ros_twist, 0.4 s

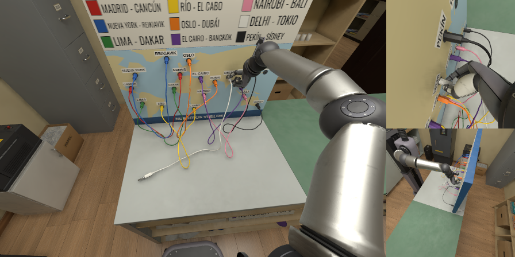R 698 -229 265, 68 62 -40, -5 -50 -86, 1, tips 11 31 103, 13 52 106, 6 37 52, -9 36 47. Base. Head -6 49. Camera 124 -11 610, 66 -6 -75, -10 -99 0

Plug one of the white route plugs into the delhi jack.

twist: {linear: {x: -0.017, y: -0.006, z: -0.004}, angular: {x: 0.00, y: 0.00, z: 0.00}}
gripper: {position: 0.000}
thumb: {thumb_x: -0.009, thumb_y: -0.048, thumb_z: 0.029}
index: {index_x: -0.013, index_y: 0.055, index_z: 0.036}
middle: {middle_x: 0.000, middle_y: 0.000, middle_z: 0.000}
ring: {ring_x: 0.000, ring_y: 0.000, ring_z: 0.000}
cmd_vel: {linear: {x: 0.002, y: 0.000}, angular: {z: 0.003}}
head: {pan: 0.00, tilt: 0.00}
